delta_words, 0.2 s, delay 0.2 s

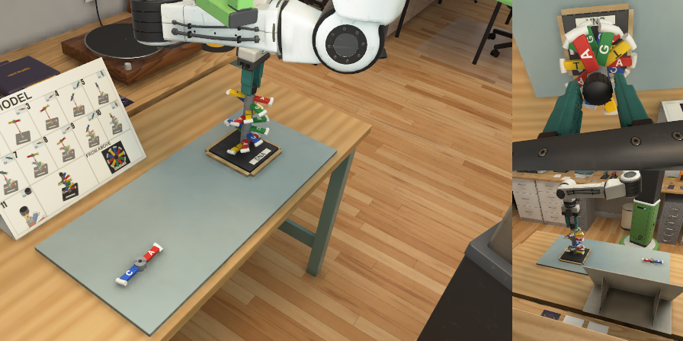R 54 663 1166, 0 100 0, -48 0 -88, 40. Base. Camera 1683, 6 63 77, 99 -10 0

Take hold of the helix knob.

R right 0 ccw 45 B500500500
